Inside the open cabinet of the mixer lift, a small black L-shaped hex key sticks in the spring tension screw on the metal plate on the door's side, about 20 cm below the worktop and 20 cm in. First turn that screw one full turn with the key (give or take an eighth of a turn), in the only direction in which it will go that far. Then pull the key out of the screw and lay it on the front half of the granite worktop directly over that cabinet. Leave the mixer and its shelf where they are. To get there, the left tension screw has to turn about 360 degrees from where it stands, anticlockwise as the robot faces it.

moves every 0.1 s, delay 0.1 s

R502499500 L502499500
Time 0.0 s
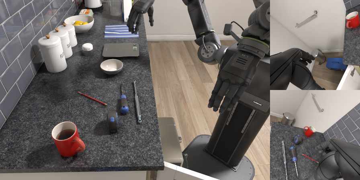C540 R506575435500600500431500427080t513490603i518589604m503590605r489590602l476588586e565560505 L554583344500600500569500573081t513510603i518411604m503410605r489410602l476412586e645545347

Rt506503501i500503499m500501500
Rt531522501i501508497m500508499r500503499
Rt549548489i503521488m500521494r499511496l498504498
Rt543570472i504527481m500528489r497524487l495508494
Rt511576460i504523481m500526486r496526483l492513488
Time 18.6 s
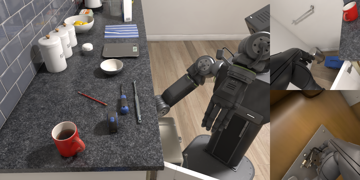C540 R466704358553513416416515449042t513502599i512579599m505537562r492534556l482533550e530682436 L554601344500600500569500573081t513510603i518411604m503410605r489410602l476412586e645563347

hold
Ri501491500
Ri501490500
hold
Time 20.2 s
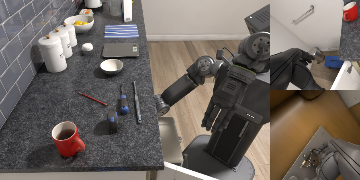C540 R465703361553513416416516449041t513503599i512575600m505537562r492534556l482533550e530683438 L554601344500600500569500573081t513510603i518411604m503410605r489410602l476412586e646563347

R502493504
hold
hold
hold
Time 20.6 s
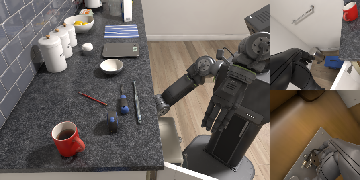C540 R465702361553513416416516449041t513502599i512575600m505537562r492534556l482533550e530683439 L554601344500600500569500573081t513510603i518411604m503410605r489410602l476412586e646563347

Ri502494499
hold
R501498501i503495499
R501500500
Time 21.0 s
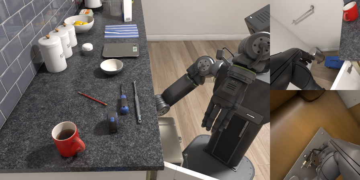C540 R466702361553513416416516449040t513502599i512575599m505537562r492534556l482533550e530683440 L554601344500600500569500573081t513510603i518411604m503410605r489410602l476412586e646563347

R501503500
R501504500i502496500
R501505500i501497501
R501504499t500502497i499499498
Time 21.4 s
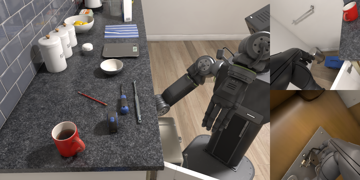C540 R465704361553513416415515449039t513503599i515572599m505537562r492534556l482533550e530683439 L554601344500600500569500573081t513510603i518411604m503410605r489410602l476412586e646563347

R501503498500500500500t500503500i498500499
R501501498t501510500i499494499m500500498r500500498l501500498
R500500497t500500498i499502497m500501500r500500499l501500500
R500500497t500502498i500502500m500500501
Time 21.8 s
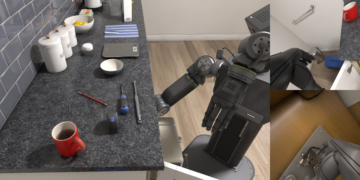C540 R465705361553512416415515449032t513508599i513569598m505537562r492534555l482533549e530682438 L554601344500600500569500573081t513510603i518411604m503410605r489410602l476412586e645563347

R499500496t500505499i500496499m500500499r500500499l500500499
Rt500500496i500498495m500499500r500500501l500500501
R499499497t500500494i500499494
R499499497t500501494i500501495m500500501l500500501
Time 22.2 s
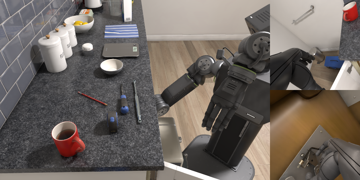C540 R465705360553512416415515449029t513510595i513567594m505536562r492534555l482533550e529681436 L554601344500600500569500573081t513510603i518411604m503410605r489410602l476412586e645563347

R499500497t500503497i500498499
R499499497t500504499i500495500
R499499497t500505499i500495500
R499499497t501505500i501495500
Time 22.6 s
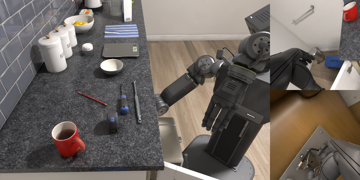C540 R464705359553512416415515449026t513512591i513565591m505537562r492534555l482533550e527679434 L554601344500600500569500573081t513510603i518411604m503410605r489410602l476412586e645563347

R499499497i501495500
R499499497t501505500i501495500
R499500498t501507500i500495500
R499499498t500502500i500498500
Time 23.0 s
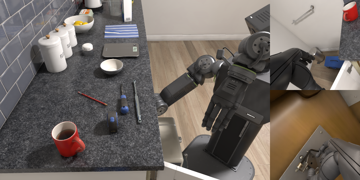C540 R463706358553512416415515449017t514518591i514559591m505537562r492534555l482533550e526676433 L554601344500600500569500573081t513510603i518411604m503410605r489410602l476412586e645563347

Rt500504498i501492497m500500498r500500498l500500498
R500498499t500501500i500498500m500500501r500500501l501500500
Rt500502500i500500501m500500501r500500501
Rt501505499i501496499m500500499r500500499l501500500
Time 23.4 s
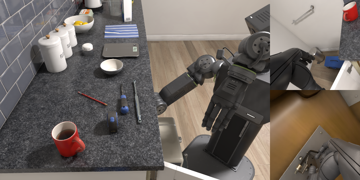C540 R462706357553512416415515449010t514522590i515554591m505536562r492534555l482533550e524673431 L554601344500600500569500573081t513510603i518411604m503410605r489410602l476412586e645563347

Rt500501500i500501500m500501500r500501500l499500500
R502498500m500501500r500501500l499500500
Rt500498501i499503501m500500501r500500501
Rl501500500
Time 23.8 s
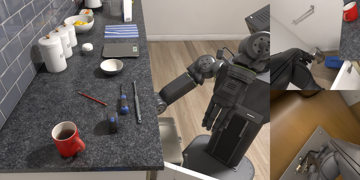C540 R462706357553512416415515449009t514524590i515555591m505537562r492534555l482533550e524673431 L554601344500600500569500573081t513510603i518411604m503410605r489410602l476412586e645563347

Rl501500500
R502498500500502502500
R502498500500505505500
R503498500500507507500
R503496501499507508500
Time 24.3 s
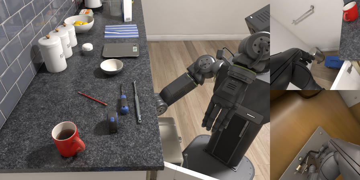C540 R462706357551514415414514451010t514523590i514556591m505537562r492534556l482533550e526676432 L554601344500600500569500573081t513510603i518411604m503410605r489410602l476412586e645563347

R503495502499506508500
R502495502499505508500
R502495502499504506500
R502495502
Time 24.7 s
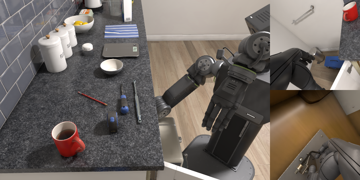C540 R462705357543518412410505457010t514523590i514556591m505537562r492534556l482533550e531684436 L554601344500600500569500573081t513510603i518411604m503410605r489410602l476412586e645563347

R501495503499501502500
R501494502499501502500
R501494502
R501493502500501500500 L502499501
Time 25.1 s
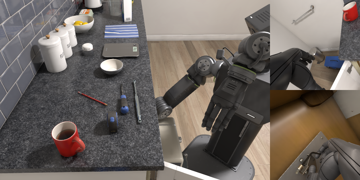C540 R462704358540519410409502459010t514523590i514556592m505537562r492534556l482533550e533685437 L554601344500600500569500573081t513510603i518411604m503410605r489410602l476412586e645563347

R501492502500501499500
R501491502
R501490502499501499500
R501491501499500499500i501498499
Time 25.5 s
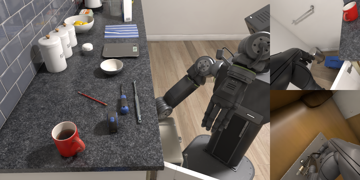C540 R462703358540518410408503460011t514523590i514557592m505537562r492534556l482533550e534686438 L554601344500600500569500573081t513510603i518411604m503410605r489410602l476412586e646563347

R501491500500500498500
R502492499
R502492499500501499500
R502492499501501498500i500498499
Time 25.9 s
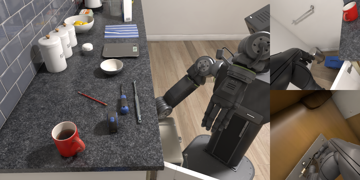C540 R462701358540517410408505460010t514523590i514556592m505537562r492534556l482533550e534686438 L554601344500600500569500573081t513510603i518411604m503410605r489410602l476412586e646563347

hold
R502494499
hold
hold
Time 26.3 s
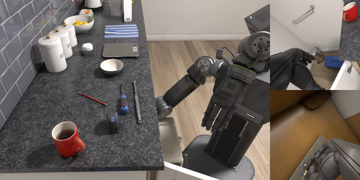C540 R462700358539517410408508461010t514523590i515555591m505537562r492534556l482533550e534687439 L554601345500600500569500573081t513510603i518411604m503410605r489410602l476412586e646563347

R502498499i500501500
hold
hold
R502497498501500500500
R502496497502500499500
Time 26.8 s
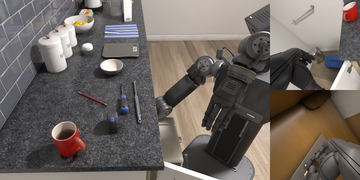C540 R462699358539517410408508461010t514523590i515555591m505537562r492534556l482533550e534687439 L554601344500600500569500573081t513510603i518411604m503410605r489410602l476412586e646563347

R502495496502500498500i500501501
R502494496502501498500
R502494495503501498500i500502502
R502495495503500498500
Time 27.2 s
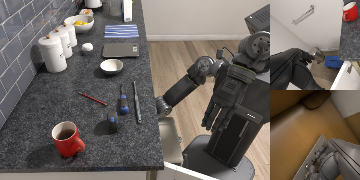C540 R462698357539518410408511463010t514523590i515554591m505537562r492534556l482533550e533687439 L554601345500600500569500573081t513510603i518411604m503410605r489410602l476412586e645563347

R503496494503500499500
R502496494503500499500
R503496494504500500500i500503501
R503496494504499500500
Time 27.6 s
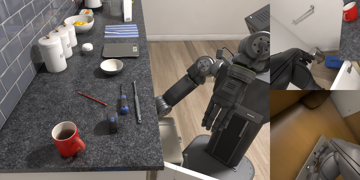C540 R462697356538520410408514464010t514523590i515555591m505537562r492534556l482533550e533686440 L554601345500600500569500573081t513510603i518411604m503410605r489410602l476412586e645563347

R503497493504499501500
R502498493504499501500i500503502
R502499493504499501500
R502499493504499500500
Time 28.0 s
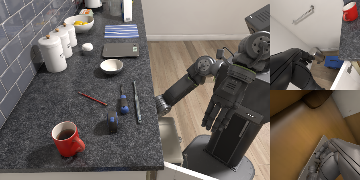C540 R462696355538524411408515464010t514523590i515555591m505537562r492534556l482533550e532685440 L554601345500600500569500573081t513510603i518411604m503410605r489410602l476412586e645563347

hold
Ri499504503
R503501497
hold
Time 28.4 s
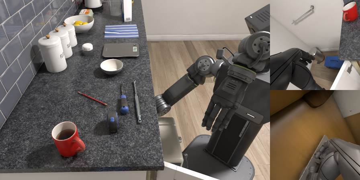C540 R462696354539526412408516465010t514523590i515555591m505537562r492534556l482533550e531684439 L554601345500600500569500573081t513510603i518411604m503410605r489410602l476412586e645563347

hold
hold
R503502496502500500500
R503502495503500500500
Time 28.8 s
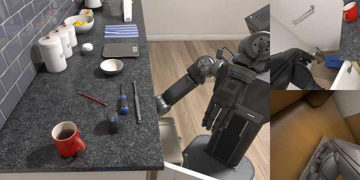C540 R462696354539526412408516465010t514523590i514556592m505537562r492534556l482533550e531684439 L554601345500600500569500573081t513510603i518411604m503410605r489410602l476412586e645563347

R503502494504499500500
R503503493505499500500
R503503493
R503504493503499500500
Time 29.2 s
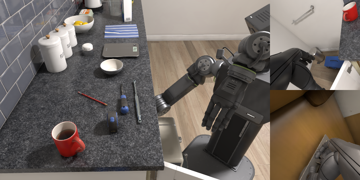C540 R462696352538530413408518466010t514523590i514556592m505537562r492534556l482533550e531684439 L554601345500600500569500573081t513510603i518411604m503410605r489410602l476412586e645563347

R503504494503499500500
R503505494
Ri499504501
R503505495
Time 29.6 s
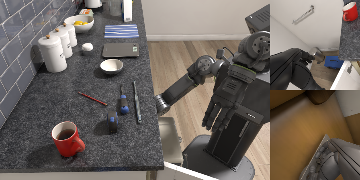C540 R462697351538532413408518466010t514523590i514555592m505537562r492534556l482533550e530683438 L554601345500600500569500573081t513510603i518411604m503410605r489410602l476412586e645563347

R503504496
hold
Ri499504502
hold
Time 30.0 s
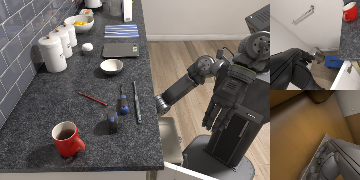C540 R462697350538532413408518466010t514523590i514556591m505537562r492534556l482533550e530683437 L554601345500600500569500573081t513510603i518411604m503410605r489410602l476412586e645563347

hold
R503501500
R502500503i499504503
R502498505499499499500
R501498506497500500500t500497500i499506502
R502497506496500500500
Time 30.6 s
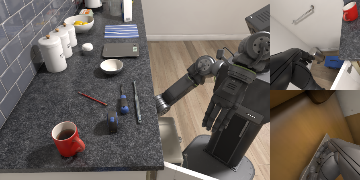C540 R462697351539532414408518465011t514523590i514558593m505537562r492534556l482533550e530683438 L554601344500600500569500573081t513510603i518411604m503410605r489410602l476412586e645563347

R502498506495499500500i500504499
R504498504495498499500t499497500i500501498
R504498503494498499500t499497500i500499498
R505499502495498499500t499495500i500501499
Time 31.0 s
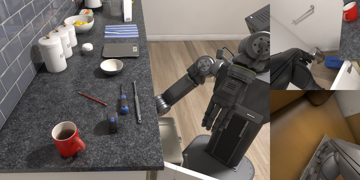C540 R463696353540527412408517464017t514520590i514562593m505537562r492534556l482533550e531684439 L554601345500600500569500573081t513510603i518411604m503410605r489410602l476412586e645563347

R505499502495498499500t500497500
R504499502495497499500t500495500i500504499
R504499502495497499500t500498500i500502500
R504499502495497499500t498495501i499505500
